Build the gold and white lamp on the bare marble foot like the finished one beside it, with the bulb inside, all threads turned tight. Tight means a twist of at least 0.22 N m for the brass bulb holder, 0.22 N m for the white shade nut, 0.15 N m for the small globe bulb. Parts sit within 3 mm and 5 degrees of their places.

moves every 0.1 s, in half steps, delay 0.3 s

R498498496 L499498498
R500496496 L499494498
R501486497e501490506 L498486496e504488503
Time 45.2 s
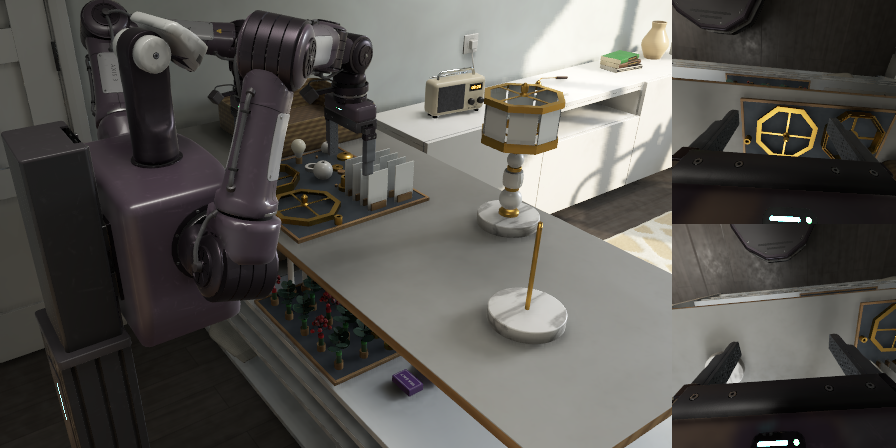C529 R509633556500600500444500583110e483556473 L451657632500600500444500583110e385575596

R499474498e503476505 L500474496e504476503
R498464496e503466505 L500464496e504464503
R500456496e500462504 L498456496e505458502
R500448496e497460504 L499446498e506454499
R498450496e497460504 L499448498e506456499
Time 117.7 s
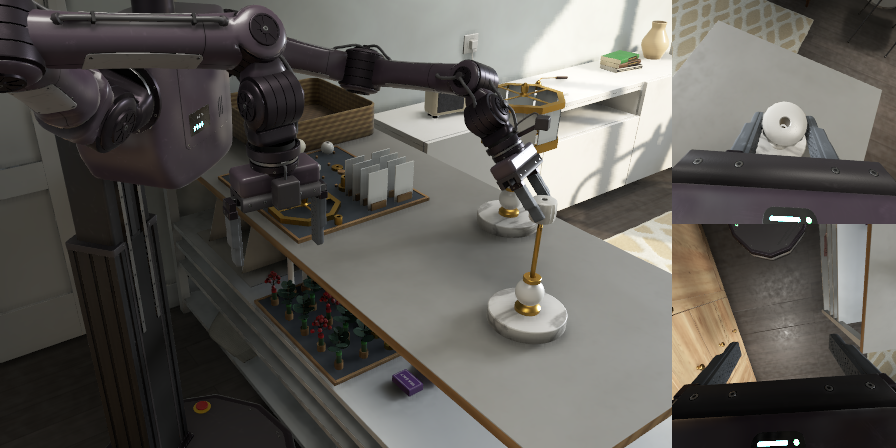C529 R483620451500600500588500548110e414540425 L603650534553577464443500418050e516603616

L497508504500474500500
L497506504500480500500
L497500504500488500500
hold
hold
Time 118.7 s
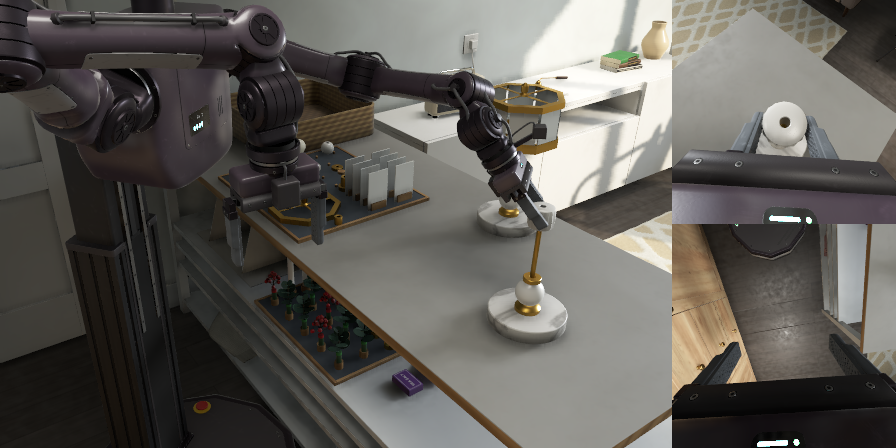C529 R483620451500600500588500548110e414540425 L603654534560577479467500406050e516606611

L498572501
L498564501499500498500
L496552502
L496536502
L496524502
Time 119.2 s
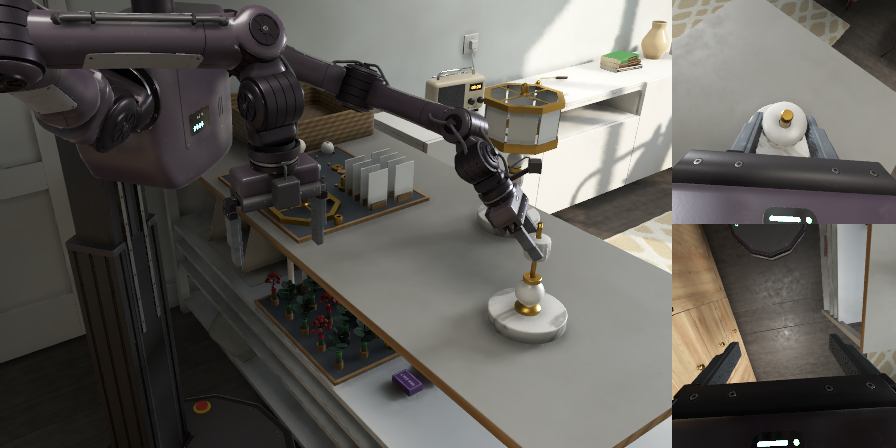C529 R483620451500600500588500548110e414540425 L603672534560577479467500406050e514611611

L498516501
L498512501
hold
hold
hold
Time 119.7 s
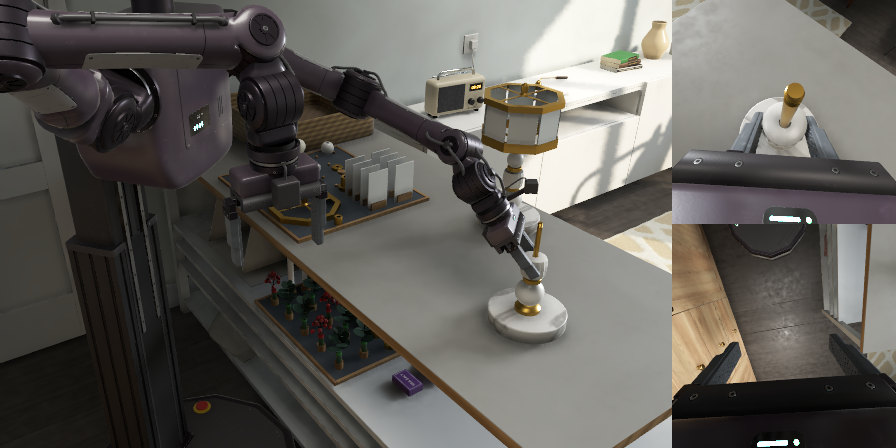C529 R483620451500600500588500548110e414540425 L603681534560577478467500406050e513614609

hold
L496498502500500500515
hold
hold
hold
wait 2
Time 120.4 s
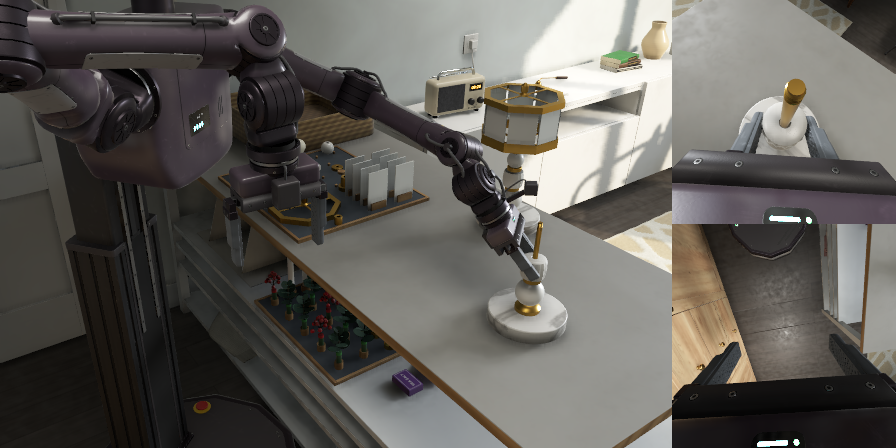C529 R483621451500600500588500548110e414540425 L603682534560577478467500406057e512615609

L497496504
L489486506
L478472510
L462454514
L452444521
L454458541
L456480567500498500500
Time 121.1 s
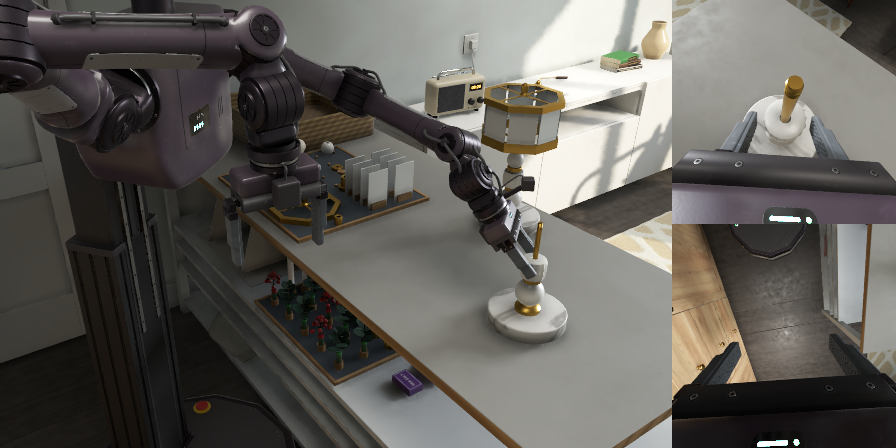C529 R484621451500600500588500548110e414540425 L600679535560577478467500406065e512614612

L454492595500490500500
L448496614500482500500
L447498622500478500500
L447500624500474500500
L447500624500470500500
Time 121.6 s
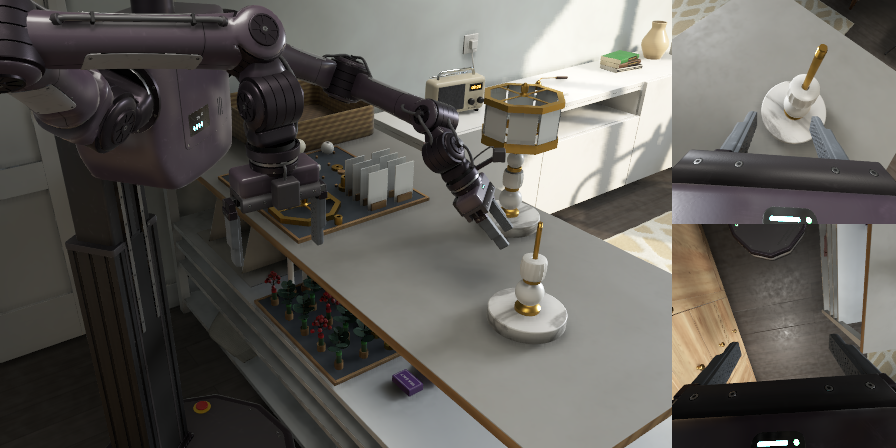C529 R483621451500600500588500548110e414540425 L588670550561576481470500405065e506611631

L447500624500468500497
L446500627500468500500
L446498627500466500500
L445498625503462501497
L444498623503462501494
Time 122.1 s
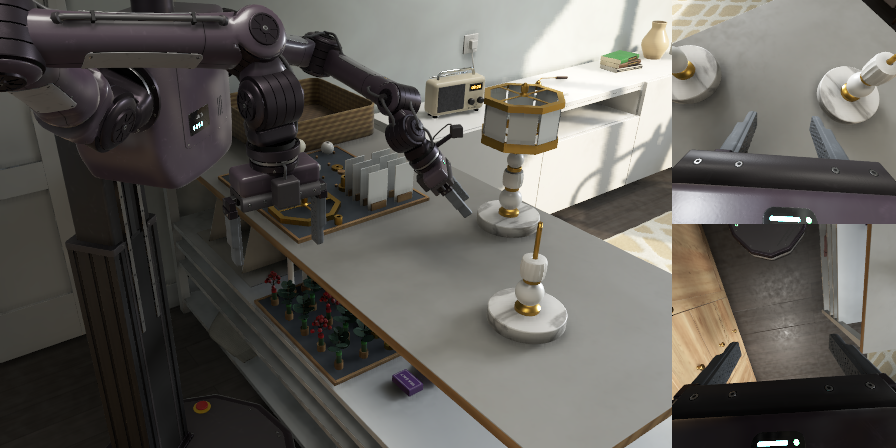C529 R483620452500600500588500548110e414540425 L573670584565576497495500400065e490602653

L442498624500460500500
L440496625500458500497
L438496625500460500500
L437498623500460500497
L436498621500458500500
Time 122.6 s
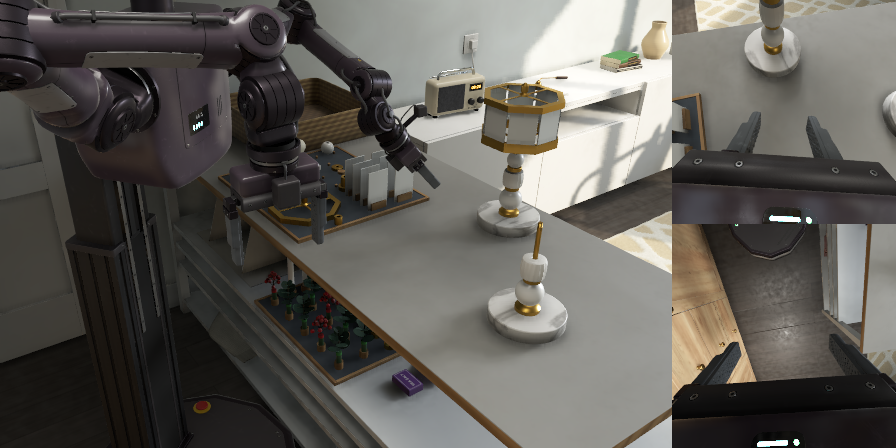C529 R483620452500600500588500548110e415540425 L558669619562576520530500405056e474584665

L436502621500458500500e462456502
L436506621500460500500e464466501
L435510619500460500500e474470498
L435516619501460502500
L435520619501462502497
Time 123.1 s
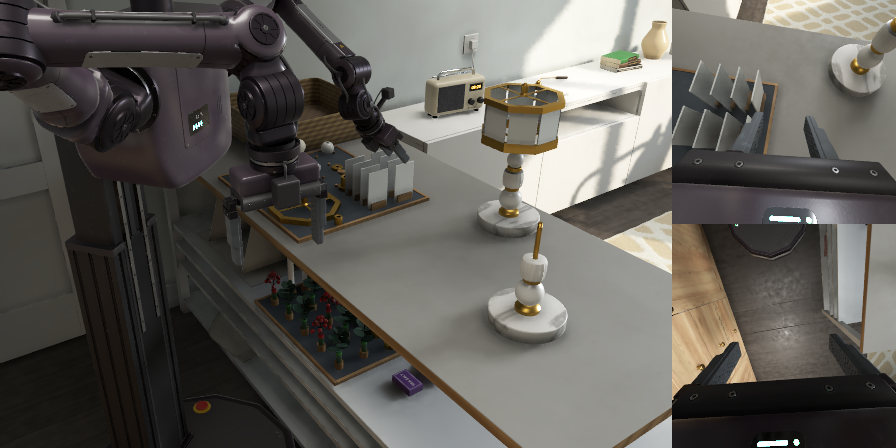C529 R483620452500600500588500548110e415540425 L540669654550576542565500424050e462567667

L437524618500462500500
L437528616500464500500
L438534613498468501500
L442540611498470501500
L443550606500470500500
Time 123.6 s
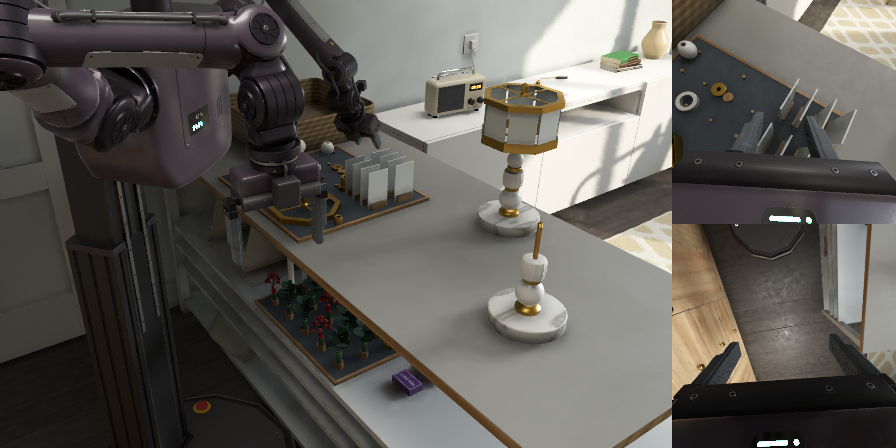C529 R483620452500600500588500548110e415540425 L523674687530576557589500454050e457560666

L446558597501474502500
L458566577501480502500
L469568556500484500500
L481556528500488500500
L490538510502494499500
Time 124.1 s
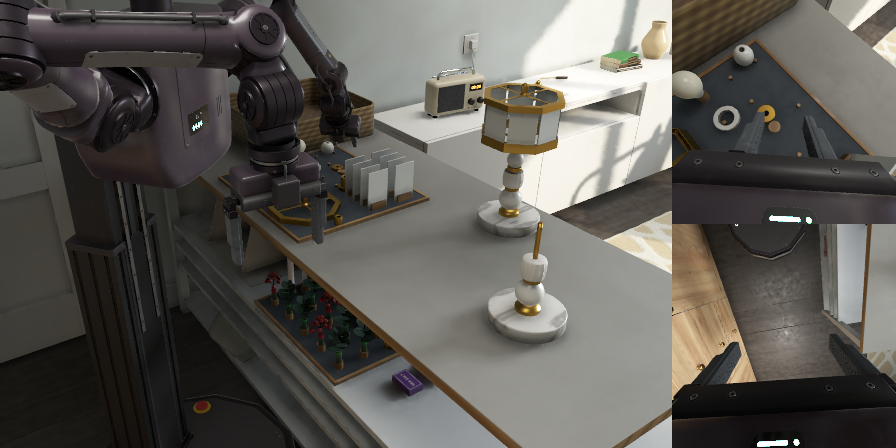C529 R483620452500600500588500548110e415540425 L507687718512577563598500481047e462567667

L496518500
hold
hold
hold
hold
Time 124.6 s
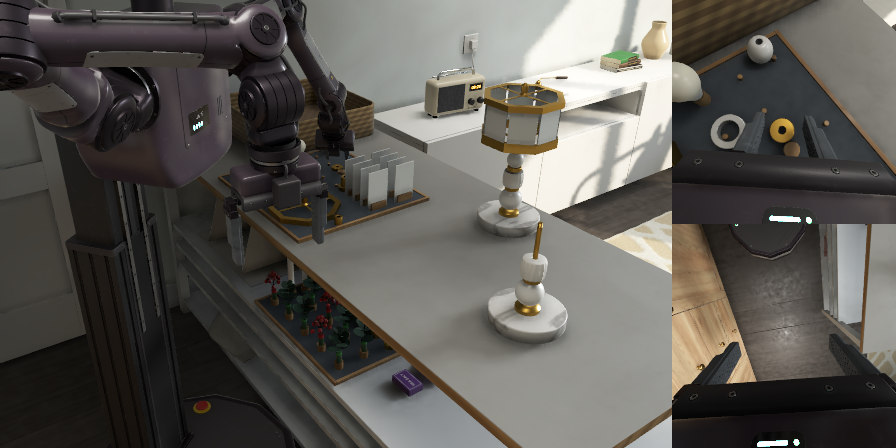C529 R484620452500600500588500548110e415540425 L502701726506577564600500490047e468579667

hold
hold
L498498496
hold
L499498498
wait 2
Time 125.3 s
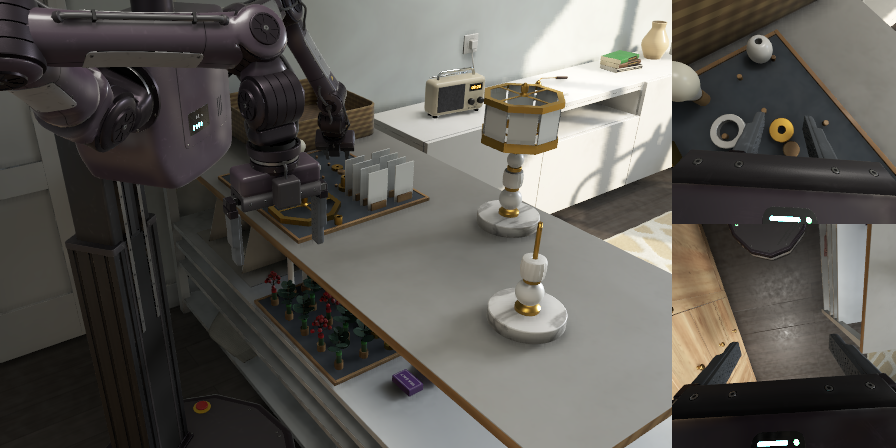C529 R483620452500600500588500548110e415540425 L503701726506577564599500490047e468579667

L497516499
L497532499
L497532499
L496524500
L496512500
L497502499500500500460
